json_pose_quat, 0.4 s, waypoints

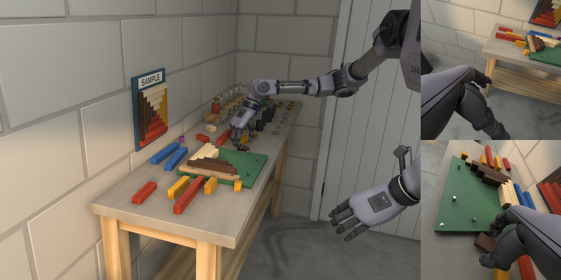R 420 -518 882, -16 -10 -98, 82 54 -19, 44, tips 15 17 124, 23 76 125, 5 77 125, -11 40 66, -27 38 59. L 236 68 930, -19 -63 -75, -96 -5 28, 96, tips 15 12 123, 26 -105 124, 5 -106 125, -16 -106 122, -40 -102 103. Base. Camera 644 770 1387, -6 -93 -36, -100 6 2
{"right": {"position": [0.420, -0.518, 0.882], "rotation": [0.045, -0.473, -0.876, 0.083], "gripper": 0.044, "thumb": [0.015, 0.017, 0.124], "index": [0.023, 0.076, 0.125], "middle": [0.005, 0.077, 0.125], "ring": [-0.011, 0.040, 0.066], "little": [-0.027, 0.038, 0.059]}, "left": {"position": [0.236, 0.068, 0.930], "rotation": [0.323, 0.712, -0.607, 0.143], "gripper": 0.096, "thumb": [0.015, 0.012, 0.123], "index": [0.026, -0.105, 0.124], "middle": [0.005, -0.106, 0.125], "ring": [-0.016, -0.106, 0.122], "little": [-0.040, -0.102, 0.103]}, "base": [0.000, 0.000, 0.000]}

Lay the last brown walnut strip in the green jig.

{"right": {"position": [0.405, -0.527, 0.876], "ring": [-0.011, 0.040, 0.065]}}
